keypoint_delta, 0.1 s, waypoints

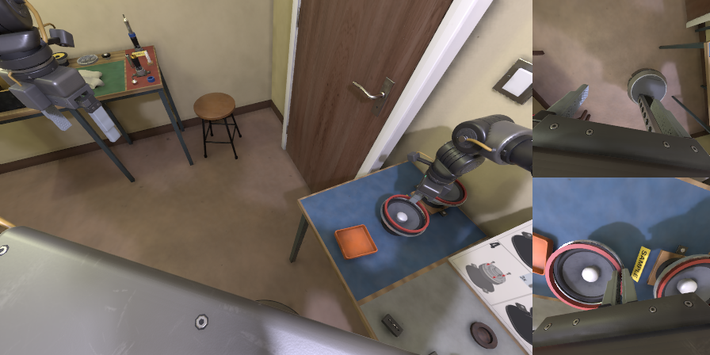R 492 630 373, 0 100 0, 65 0 76, 5. L -360 300 340, 0 100 0, 96 0 -27, 110. Camera 1509, 0 81 59, 100 0 0

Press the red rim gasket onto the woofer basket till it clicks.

R500500501502500503496500495 L499500500501500501500501500
